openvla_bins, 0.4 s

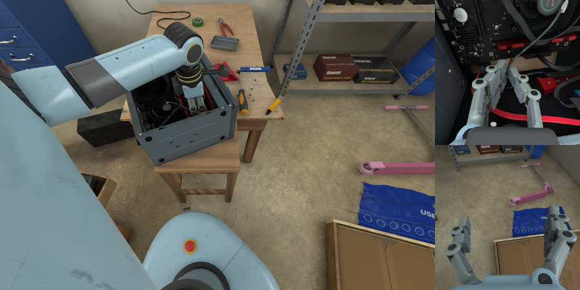R 505 131 346, 43 -37 82, 90 22 -37, 104. L -66 -117 594, 3 41 91, -27 -88 40, 2. Camera 979, 0 -51 -86

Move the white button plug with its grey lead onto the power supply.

128 128 128 128 128 128 255 129 130 128 128 127 123 0
